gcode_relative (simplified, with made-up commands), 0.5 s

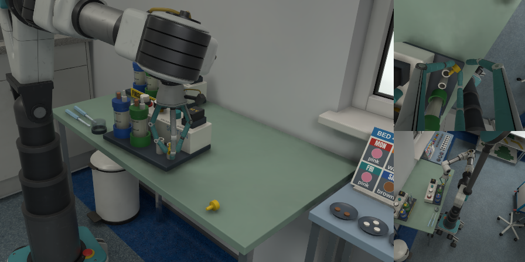R 282 -295 867, 0 0 -100, -100 -4 0, 29, tips 0 -20 200, 23 14 200, -12 10 196. Base. Camera -241 -1096 1394, 55 72 -44, 80 -59 3

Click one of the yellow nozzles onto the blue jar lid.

G91 G1 X5.5 Y8.6 Z-18.3 A0.0 B0.0 C0.0 S12.7
